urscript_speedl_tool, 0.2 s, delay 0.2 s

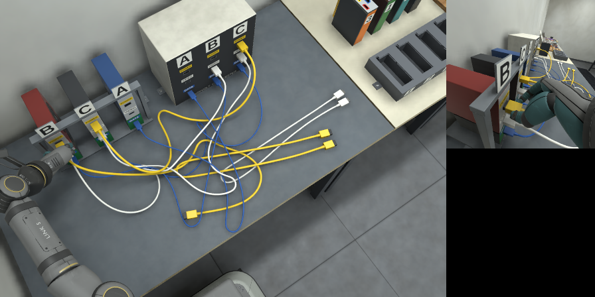R -411 976 401, -30 80 52, 87 1 49, 6, tips 11 28 104, 13 54 105, 5 38 53. Base. Camera 1127, 0 92 38, 100 0 0

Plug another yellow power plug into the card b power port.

speedl(in_tool([0.008, 0.000, -0.006, 0.00, 0.00, 0.00]), a=5)
rq_move(255)
set_thumb([0.000, 0.000, 0.000])
set_index([0.000, 0.000, 0.000])
set_middle([0.000, 0.000, 0.000])
set_base([0.000, 0.000, 0.00])
